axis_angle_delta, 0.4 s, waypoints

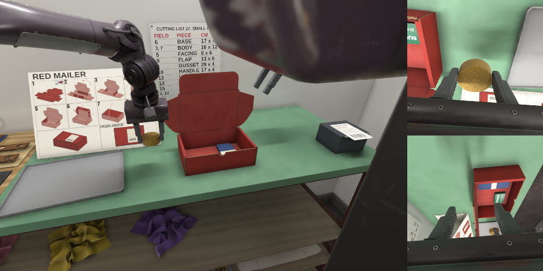R 531 -185 216, 0 50 -86, -100 0 0, 62. L 449 209 116, 21 0 -98, -1 100 0, 53. Base. Camera -144 192 434, 85 -21 -48, -24 -97 0

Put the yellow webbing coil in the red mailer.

right position: 0.0 -0.1 -0.1
left position: 3.6 -15.5 -1.1; rotation: -0.35 0.87 -0.36 0.1; gripper: 5.0
base: 0.0 0.0 0.0
